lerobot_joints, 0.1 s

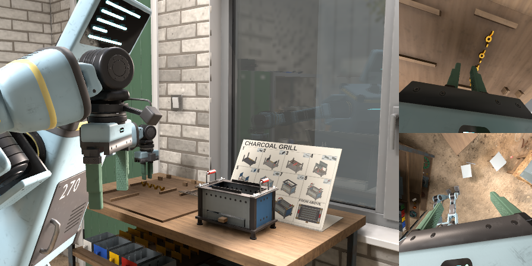R joints 148 75 -94 127 -64 108 -124, 330 -340 305, 1 0 -100, 0 -100 0, 110. L joints 133 127 -100 75 77 -93 -83, 57 793 73, 0 -1 -100, 52 85 -1, 24. Torso joints 444. Base. Camera 587 -982 482, -16 98 -11, 99 16 0
{"right_j1.pos": 147.9, "right_j2.pos": 75.0, "right_j3.pos": -94.1, "right_j4.pos": 127.5, "right_j5.pos": -63.8, "right_j6.pos": 107.7, "right_j7.pos": -123.7, "right_grip.pos": 100, "left_j1.pos": 133.0, "left_j2.pos": 127.0, "left_j3.pos": -100.2, "left_j4.pos": 74.9, "left_j5.pos": 76.5, "left_j6.pos": -93.4, "left_j7.pos": -82.9, "left_grip.pos": 22, "t1.pos": 444.3, "forward.pos": 0.0, "left.pos": 0.0, "turn_left.pos": 0.0}

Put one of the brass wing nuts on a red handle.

{"right_j1.pos": 147.9, "right_j2.pos": 75.4, "right_j3.pos": -94.1, "right_j4.pos": 127.5, "right_j5.pos": -63.9, "right_j6.pos": 107.8, "right_j7.pos": -124.1, "right_grip.pos": 100, "left_j1.pos": 132.8, "left_j2.pos": 127.4, "left_j3.pos": -99.9, "left_j4.pos": 75.7, "left_j5.pos": 76.5, "left_j6.pos": -93.6, "left_j7.pos": -82.6, "left_grip.pos": 22, "t1.pos": 444.4, "forward.pos": 4.0, "left.pos": 19.2, "turn_left.pos": -2.2}
